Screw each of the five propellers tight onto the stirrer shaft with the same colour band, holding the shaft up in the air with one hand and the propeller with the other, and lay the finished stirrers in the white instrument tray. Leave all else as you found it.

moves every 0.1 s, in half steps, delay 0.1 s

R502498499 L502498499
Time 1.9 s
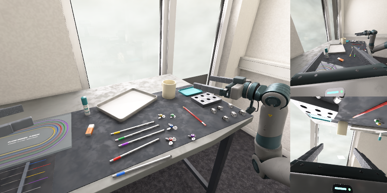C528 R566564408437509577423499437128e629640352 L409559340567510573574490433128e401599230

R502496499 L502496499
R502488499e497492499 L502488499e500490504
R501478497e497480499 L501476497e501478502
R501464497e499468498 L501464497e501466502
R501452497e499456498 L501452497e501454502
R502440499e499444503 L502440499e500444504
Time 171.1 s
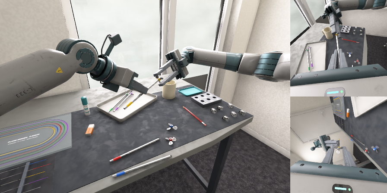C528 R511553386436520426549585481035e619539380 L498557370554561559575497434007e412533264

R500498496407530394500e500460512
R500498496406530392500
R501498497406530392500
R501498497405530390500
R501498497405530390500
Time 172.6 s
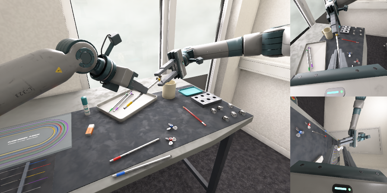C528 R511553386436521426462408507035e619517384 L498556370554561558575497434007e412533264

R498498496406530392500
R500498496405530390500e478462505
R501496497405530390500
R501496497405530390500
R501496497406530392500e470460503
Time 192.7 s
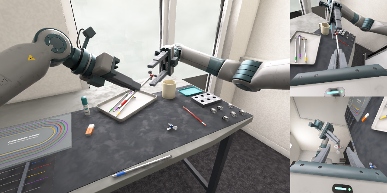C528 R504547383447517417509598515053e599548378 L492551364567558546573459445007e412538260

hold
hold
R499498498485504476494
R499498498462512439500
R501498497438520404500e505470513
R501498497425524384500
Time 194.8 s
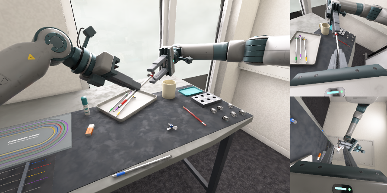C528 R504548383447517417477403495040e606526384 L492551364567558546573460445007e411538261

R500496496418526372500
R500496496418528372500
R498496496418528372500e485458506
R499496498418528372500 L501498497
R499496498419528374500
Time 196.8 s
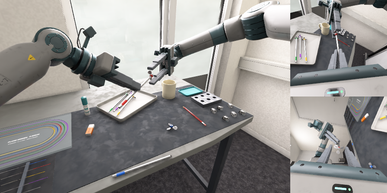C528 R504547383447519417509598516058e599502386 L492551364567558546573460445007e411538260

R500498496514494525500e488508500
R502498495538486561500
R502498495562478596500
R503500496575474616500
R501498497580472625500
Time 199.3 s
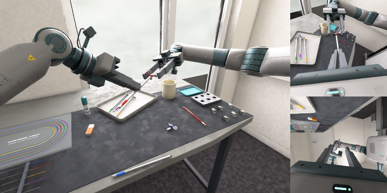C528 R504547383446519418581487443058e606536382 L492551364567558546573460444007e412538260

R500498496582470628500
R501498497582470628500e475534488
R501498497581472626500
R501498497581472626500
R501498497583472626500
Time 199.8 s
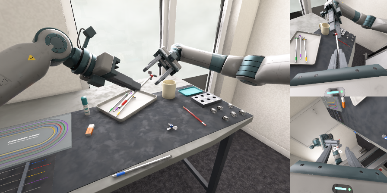C528 R504547382446518417559578478058e603543380 L492551364567558546573460444007e411538260

R502496495569476604500
R500498496544484567500
hold
R501498497
hold
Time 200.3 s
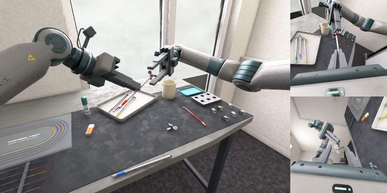C528 R504547382447517417509598515058e599548378 L492551364567558546573460444007e411538260

hold
R501498497500500500476
hold
hold
hold
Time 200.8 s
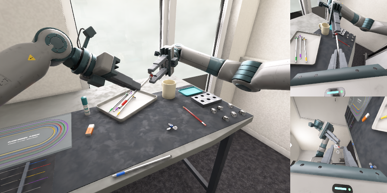C528 R504547382447517417508598515040e599548378 L492551364567558546573460445007e411538260

R500498496500500500494
R500496496485506476500
R500496496461514437500
R500496496440520403500e509468511
R501498497425524384500
R501498497421526377500
R501498497419526374500
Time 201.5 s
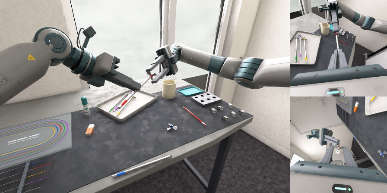C528 R504547382447518417548587488040e601545379 L492551364567559546573460445007e411538260

R501498497419526374500
R500498496418526372500e504462511
R500498496418526372500
R500498496418526372500
R502498495418526372500
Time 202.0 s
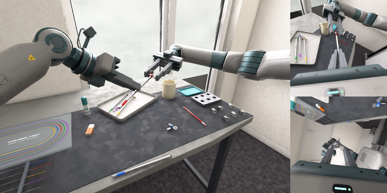C528 R504547382447517417585505447040e604538382 L492551364567559546573460445007e412538260

R502498495418526372500e500458512
R502498495418526372500
R500498496416526373500
R500498496416526373500
R500496496416526373500
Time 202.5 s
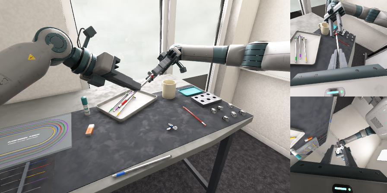C528 R504547382447517417537417458040e606530384 L492551364567559546573460444007e411538261

R500496496419526374500
R500496496419526374500e489456509
R500496496417526374500
R500496496416526373500
R501496497418528372500
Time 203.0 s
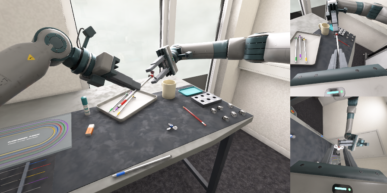C528 R504547382447517417453412512040e606522385 L492551364567558546573460444007e411538260

R499496498418528372500
R500498496418526372500
R500498496418526372500e479456503
R500498496418526372500
R501498497418526372500
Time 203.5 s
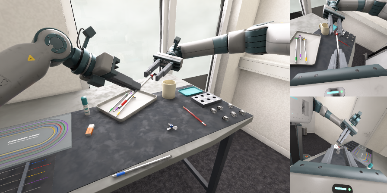C528 R504547382447517417416495553040e605515386 L492551364567558546573460444007e411538260

R500498496419526374500
R501498497419526374500
R501496497418524372500e466460500 Le500502504
R502496495416524373500
R500496496431520396500
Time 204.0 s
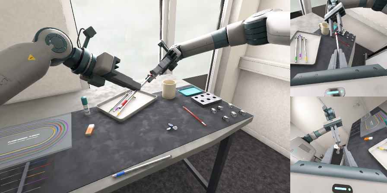C528 R504548382446518418463583542040e602506386 L492551364567559546573460445007e412537260

R500496496455512436500
R501496497478506469500
hold
hold
hold
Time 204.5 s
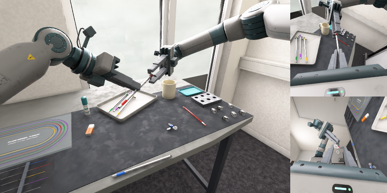C528 R504547382447519417509598516040e599501386 L492551364567559546573460445007e411537260

R500496496498500501518
hold
R500498496499500503500
R501498497514494526500
R501498497539486563500
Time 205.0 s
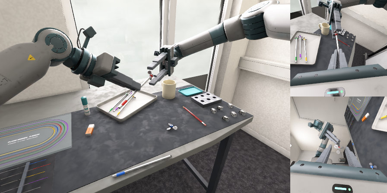C528 R504547382447518417509598516058e599501386 L492551364567558546573460444007e411538260

R501498497562478596500e503534501
R503498496574474614500
R501498497579472623500
R503498496581472626500
R501498497582472628500
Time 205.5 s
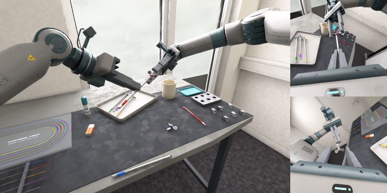C528 R504547382448518417452575546058e601507386 L492551364567558546573460444007e411538260

R501498497582472628500e504540498
R501498497582472628500
R501498497581472626500
R501498497581472626500
R501498497582472628500
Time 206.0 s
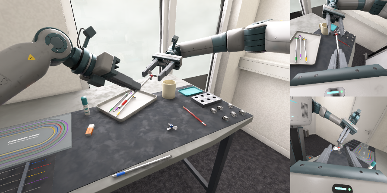C528 R504547382448519416415482549058e604515386 L492551364567558546573460444007e411537260

R501500497582472628500e500540496
R499498498582472628500
R498498496582472628500
R498498496582472628500
R500498496581472626500
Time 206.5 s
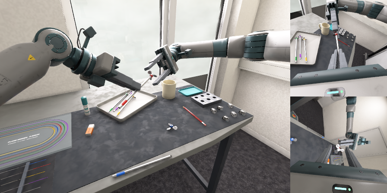C528 R504547382448519417462408502058e606522385 L492551364567558546573460444007e411538260

R501498497581472626500
R501498497583472626500e492538493
R501498497584472627500
R501498497582470628500
R501498497582470628500
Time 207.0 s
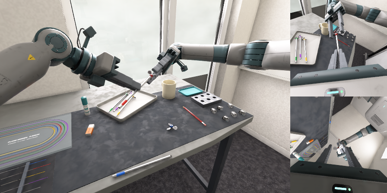C528 R504547382447520418546425452058e606531383 L492551364567558546573460444007e411537260

R499498498582470628500
R498498496581472626500e481538490
R500498496581472626500
R500496496581472626500
R501496497582470628500
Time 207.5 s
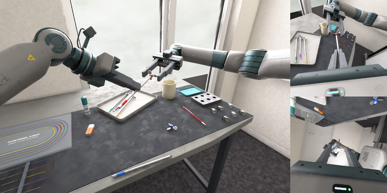C528 R504548382446519418584518449058e604539381 L492551364567558546573460444007e411537260

R501498497582470628500
R501498497584470627500
R501498497581472626500e474528489
R500498496566476603500
R501498497543486565500
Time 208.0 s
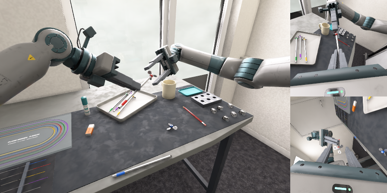C528 R504547382447518417537593496058e600546379 L492551364567558546573460444007e411537260

hold
R500498496509498511500
hold
hold
R501498497500500500476
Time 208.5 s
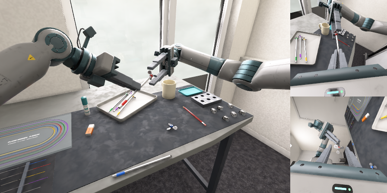C528 R504547382447518417509598515058e599548378 L492551364567558546573460444007e411538260

hold
hold
hold
hold
R501498497485504476494
R501498497460512440500
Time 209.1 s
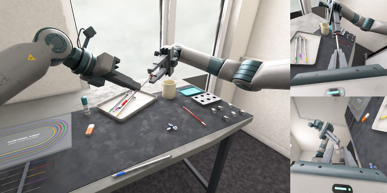C528 R504547382447518417509598515040e599548378 L492551364567558546573460445007e411538260

R501496497438520404500
R501496497425524384500
R501496497421526377500
R500498496419528374500
R500498496419528374500e509462513
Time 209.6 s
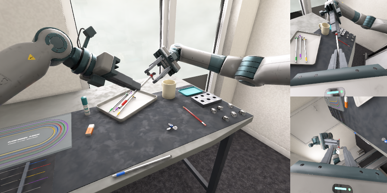C528 R504547382447517417566569472040e601544380 L492551364567559546573460445007e411537260

R500498496418528372500
R501498497418528372500
R501498497418528372500
R501498497418526372500
R500498496416526373500e499460510
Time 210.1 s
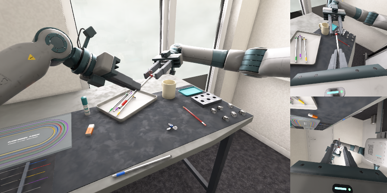C528 R504547382446518417578474443040e605537382 L492551364567559546573460445007e411537260

R500498496416526373500
R500498496416526373500
R500496496417526374500
R501496497417526374500
R501496497417528374500e493460508
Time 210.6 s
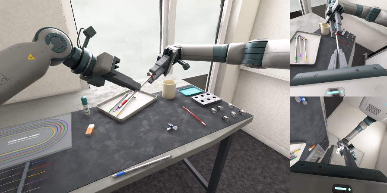C528 R503547382447518417512405472040e606529384 L492551364567559546573460445007e411537260

R503496496416528373500
R500496496418528372500
R500496496416528373500
R500496496416526373500e482458505
R500498496417528374500
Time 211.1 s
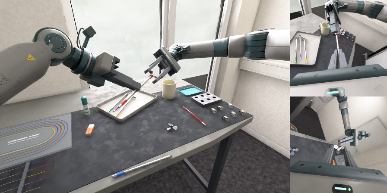C528 R504547382447518417433431528040e606521385 L492551364567558546573460444007e411537260

R501498497419526374500
R501498497419526374500
R501496497418526372500
R501498497418526372500e476460502
R501496497418526372500
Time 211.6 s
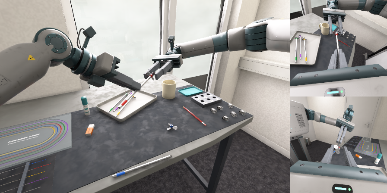C528 R503547382447518417421526556040e604513386 L492551364567558546573460445007e411537260

R501496497418526372500
R501496497416526373500
R502496495416526373500e463460500
R502496495431520399500
R501496497455512436500
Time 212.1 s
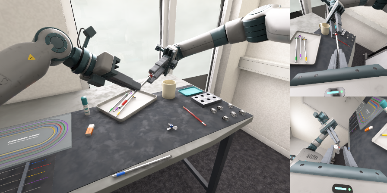C528 R503548382447518418488595529040e601504386 L492551364567559546573460445007e411538261

hold
hold
R501496497
hold
R500496496498500501518
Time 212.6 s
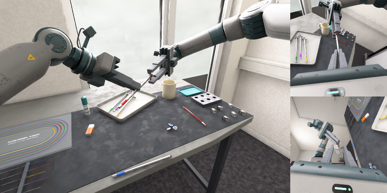C528 R503548382447518417509598516040e598501386 L492551364567558546573460445007e411537260

hold
R501498497
R501498497515496524500
R503498496538488561500
R503498496562480596500
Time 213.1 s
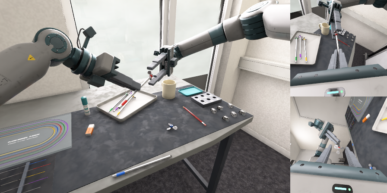C528 R503547382447518417503598519058e599501386 L492551364567558546573460444007e411538260

R503498496574474617500
R501498497580472625500
R501498497581472626500e500542500
R501498497581472626500
R500498496581472626500
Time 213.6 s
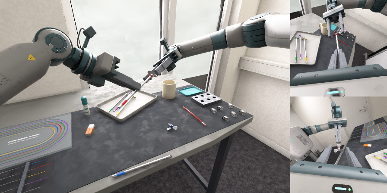C528 R503547382448518417433551553058e602509386 L492551364567558546573460444007e411537260

R500498496582472628500
R501498497582472628500
R501498497582472628500
R501498497582472628500
R501498497582472628500e498542496
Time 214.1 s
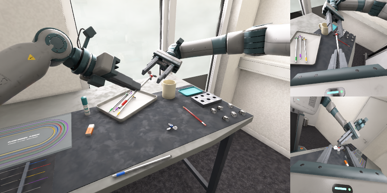C528 R504547382448519416421453539058e604517386 L492551364567558546573460444007e411537260

R501498497582472628500
R499498498581472626500
R499498498580472627500
R499496498580472627500e492540493
R501498497580472629500
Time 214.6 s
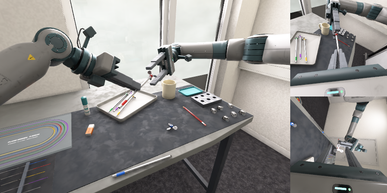C528 R503547382448519417487402485058e605525385 L492551364567558546573460444007e411537260

R500498496582472628500
R500498496582472628500
R501498497582472628500
R501498497581472626500e484536493
R501498497581472626500
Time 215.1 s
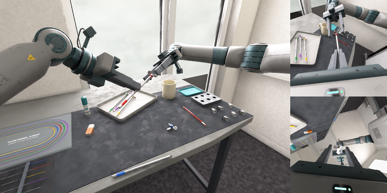C528 R503547382447519417566449445058e605533383 L492551364567558546573460444007e411537260

R498498496582472628500
R500498496582472628500
R500496496582470628500
R501496497582470628500
R501498497582472628500e474532489
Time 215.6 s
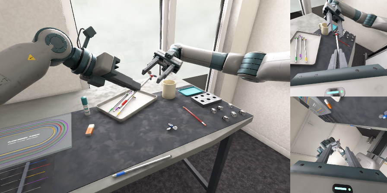C528 R503547382447518417578547460058e604541381 L492551364567558546573460444007e411538260

R501498497581472626500
R501498497581472626500
R500498496566476603500
R500498496543486565500
hold
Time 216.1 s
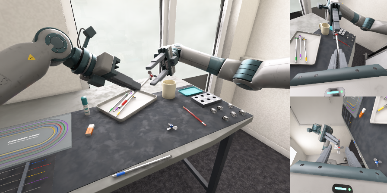C528 R503547382447517417517598510058e600547378 L492551364567558546573460444007e411537260

R501498497509498511500
hold
hold
hold
R500498496500500500476
hold
